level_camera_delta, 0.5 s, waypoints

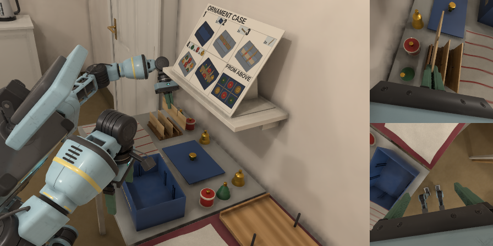R -131 582 579, 0 100 0, -20 0 -98, 110. L -23 699 1296, 26 84 -48, -87 -1 -48, 4. Base. Camera 1587, 3 52 85, 100 -7 0

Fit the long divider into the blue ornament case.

R500500500 L477454388503503484496 B500500500
